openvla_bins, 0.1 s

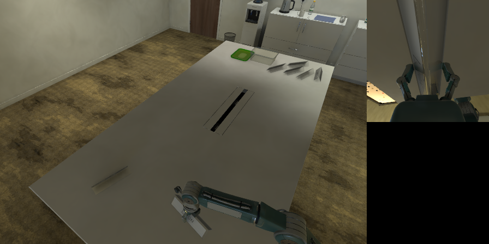R 31 420 941, -1 74 68, 74 -45 50, 57. Base. Camera 1044, 0 -73 -68

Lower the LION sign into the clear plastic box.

131 126 125 128 138 138 173 128 128 128
